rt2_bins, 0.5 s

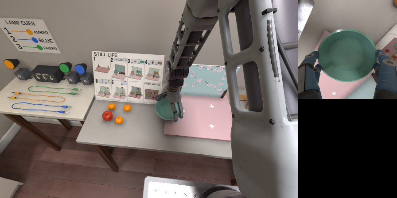R 642 136 106, 0 1 -100, 79 62 0, 126, tips 19 -78 144, 18 77 145, -18 76 145, -18 -77 145. Base. Camera 194 198 703, 64 7 -77, 10 -99 0

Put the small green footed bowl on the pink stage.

0 161 68 125 128 129 147 5 128 128 128 128 128 128 128 128 128 128 128 128 128 128 128
